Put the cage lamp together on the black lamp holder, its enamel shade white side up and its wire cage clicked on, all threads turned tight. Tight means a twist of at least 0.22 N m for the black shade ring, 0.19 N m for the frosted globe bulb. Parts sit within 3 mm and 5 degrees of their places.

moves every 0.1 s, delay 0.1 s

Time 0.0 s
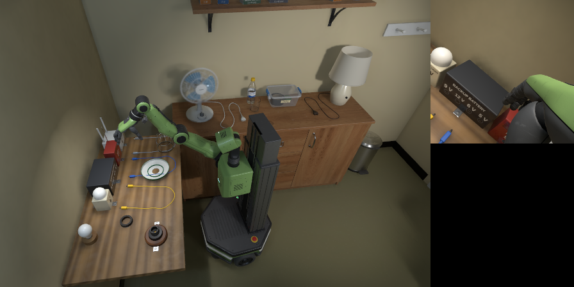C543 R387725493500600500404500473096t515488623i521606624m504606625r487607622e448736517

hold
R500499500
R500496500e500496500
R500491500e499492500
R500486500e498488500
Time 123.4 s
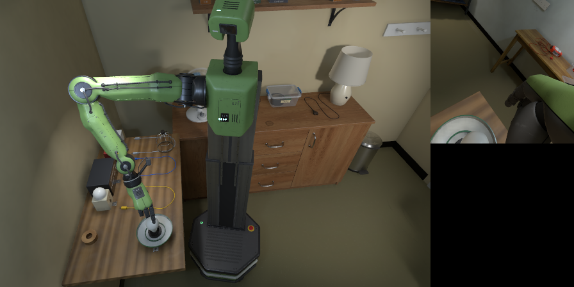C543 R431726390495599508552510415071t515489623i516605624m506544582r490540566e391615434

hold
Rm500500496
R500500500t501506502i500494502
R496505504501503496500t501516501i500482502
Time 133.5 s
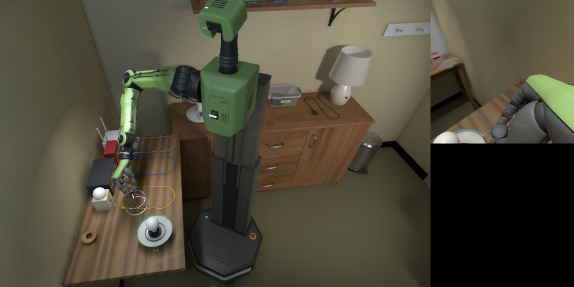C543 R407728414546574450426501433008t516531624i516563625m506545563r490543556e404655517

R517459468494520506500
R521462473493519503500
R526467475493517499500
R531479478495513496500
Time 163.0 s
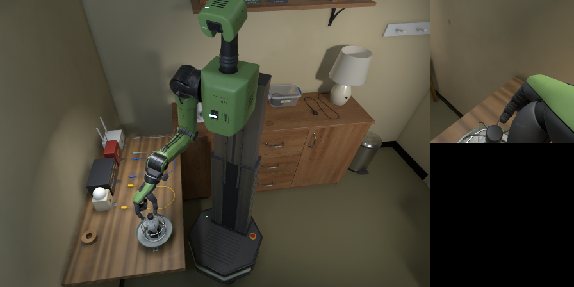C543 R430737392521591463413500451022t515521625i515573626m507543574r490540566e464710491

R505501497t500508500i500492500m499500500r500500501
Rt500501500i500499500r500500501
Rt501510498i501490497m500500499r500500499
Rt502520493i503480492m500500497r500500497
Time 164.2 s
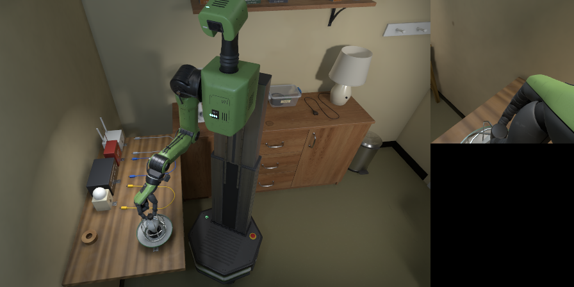C543 R431738391521590462414499449007t516531623i516563625m506543567r490540559e465710490

R496517501
R495518501i504476490m500501498r500501499
hold
hold
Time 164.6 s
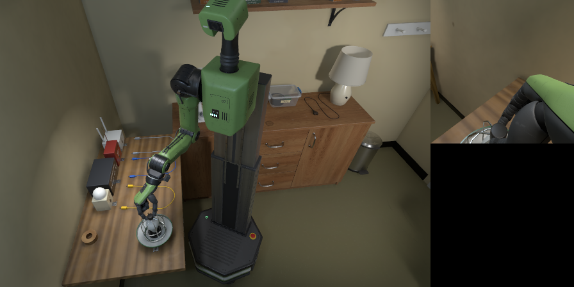C543 R431738391521590462414498449007t517531623i516563625m506544564r490541557e465710490

Rm500501499r500501499
hold
Rt501521493i503479492
R497513500t500515496i502485495
R498510501t500510498i502489497
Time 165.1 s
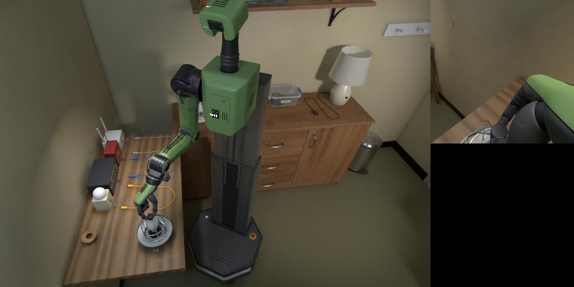C543 R431738391521590462414498449008t516531623i515563624m506545563r490543556e465711490

R499506501t500507499i502492498
R500503501t500505499i501494499
R501500500t499503499i500495499
R502498500t499502499i500496499m500499501r500500501
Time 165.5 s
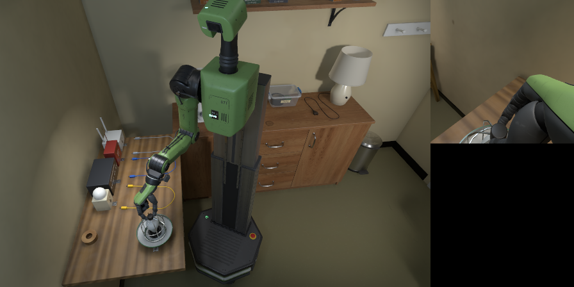C543 R431738391522591463414500449009t516530624i516564625m506545563r490543556e465711490

R501496500t499501500i500497499m500499502r500499502
R501494501t500501500m500499503r500499503
R501494500t501500500m500500503r500499503
R501497500i501497500m500500503
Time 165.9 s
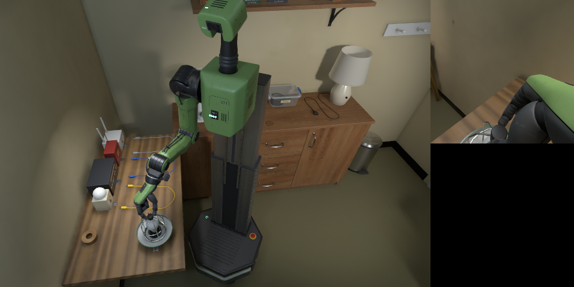C543 R431736391522591464414500449010t515530624i515565625m506544565r490542559e465711490

Rt499500500m500500503r500500502
Rt499500500
Ri500497499m500500502r500499502
Rt500498500i499500499m500500502r500499502
Rt500493501i499505500m500499503r500499504
Rt500490501i500509500m500500505r500499504
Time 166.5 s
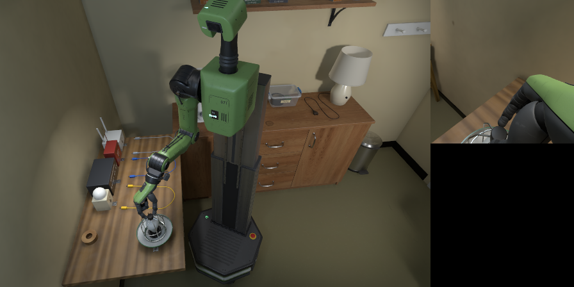C543 R431736391522591464414500449010t515529624i515565625m507544569r490541561e465711490

Rm500499504r500500504
Ri500505500m500500502r500500502
Rm500500501
hold
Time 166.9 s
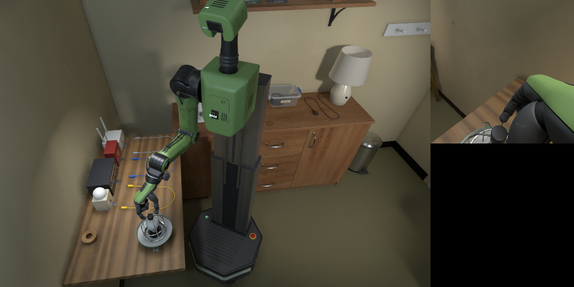C543 R432736391522591464414500449023t515520625i515574625m507543573r490540566e465711490

R500499500t500497500i500503500
R500492500t500488500i500511500
R500482500499500501500t500481500i500519500
R499468500496500503500t500481500i500519500
R498459499493499505500
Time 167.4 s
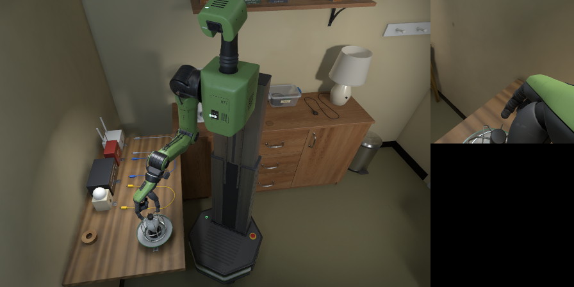C543 R432732391521591463414499449039t515509625i515585626m507543574r490540566e465711489

R498455499490498508500
R498458500488496509500
R500467503490497508500
R502477504494498505500
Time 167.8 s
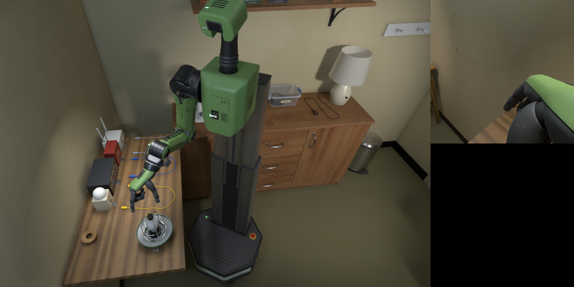C543 R430715390514587452416484447058t515497625i515597625m507543574r490540566e460710492

R502488503497499502500
hold
hold
hold
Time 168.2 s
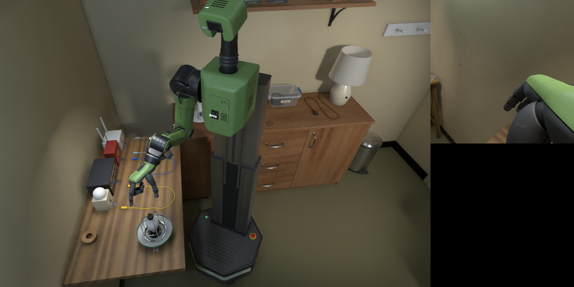C543 R431708391511584447418477447058t515497625i515597625m507543574r490540566e458709495

hold
hold
hold
hold
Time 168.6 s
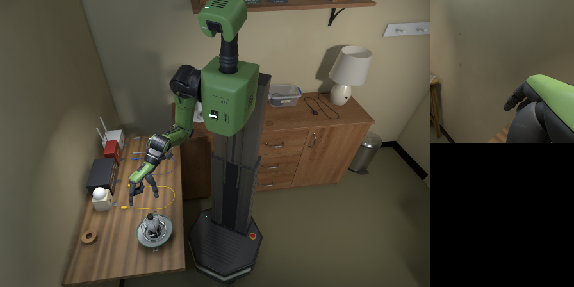C543 R431709391511584447418477447058t515497625i515597625m507543574r490540566e458709495

hold
hold
hold
hold
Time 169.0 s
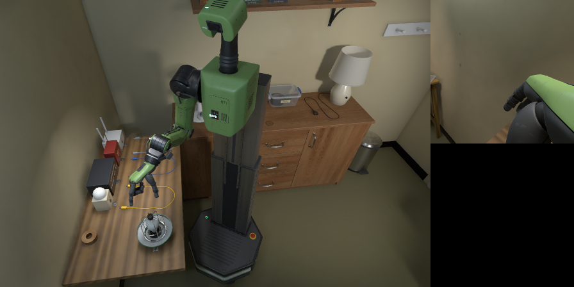C543 R431709391511584447418478447058t515497625i515597625m507543574r490540566e458709495

done
